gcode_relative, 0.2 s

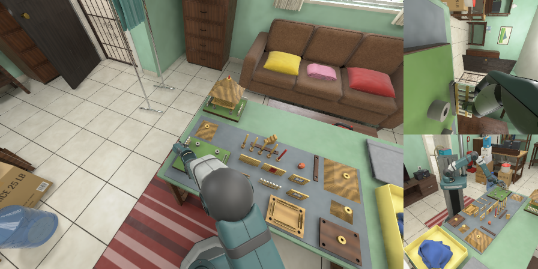R 20 702 71, 47 64 -61, -75 65 11, 0, tips 15 38 124, 16 54 126, 6 45 63. Base. Head 72 54. Camera -37 242 803, 18 55 -81, 95 -32 0

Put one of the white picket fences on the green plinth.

G91 G1 X-0.1 Y-0.1 Z-4.5
